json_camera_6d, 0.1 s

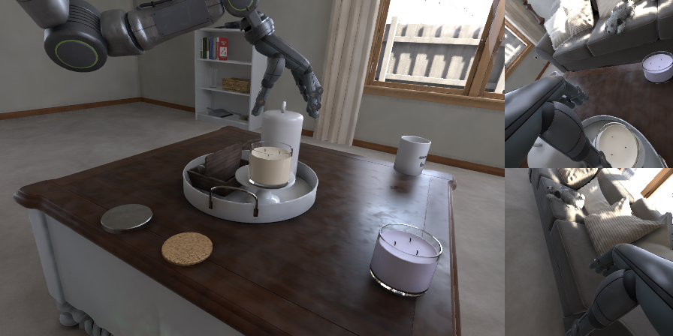R 238 180 -209, -6 92 38, 97 -3 24, 114, tips 18 -13 147, 25 124 148, 5 125 149, -15 125 145, -33 123 122. L 76 -131 665, -6 92 38, -98 1 -18, 114, tips 18 13 147, 25 -124 148, 5 -125 149, -15 -125 145, -33 -123 122. Camera 871, 6 -92 -38
{"right": {"position": [0.238, 0.180, -0.209], "rotation": [-0.231, -0.381, 0.895, 0.971, -0.030, 0.238], "gripper": 0.114, "thumb": [0.018, -0.013, 0.147], "index": [0.025, 0.124, 0.148], "middle": [0.005, 0.125, 0.149], "ring": [-0.015, 0.125, 0.145], "little": [-0.033, 0.123, 0.122]}, "left": {"position": [0.076, -0.131, 0.665], "rotation": [0.174, 0.386, -0.906, -0.983, 0.008, -0.185], "gripper": 0.114, "thumb": [0.018, 0.013, 0.147], "index": [0.025, -0.124, 0.148], "middle": [0.005, -0.125, 0.149], "ring": [-0.015, -0.125, 0.145], "little": [-0.033, -0.123, 0.122]}}

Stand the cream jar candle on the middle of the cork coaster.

{"right": {"position": [0.238, 0.181, -0.209], "rotation": [-0.231, -0.380, 0.896, 0.971, -0.031, 0.238], "gripper": 0.114, "thumb": [0.018, -0.013, 0.147], "index": [0.025, 0.124, 0.148], "middle": [0.005, 0.125, 0.149], "ring": [-0.015, 0.125, 0.145], "little": [-0.033, 0.123, 0.122]}, "left": {"position": [0.052, -0.107, 0.665], "rotation": [0.148, 0.378, -0.914, -0.987, -0.002, -0.161], "gripper": 0.114, "thumb": [0.018, 0.013, 0.147], "index": [0.025, -0.124, 0.148], "middle": [0.005, -0.124, 0.149], "ring": [-0.015, -0.125, 0.145], "little": [-0.033, -0.123, 0.122]}}
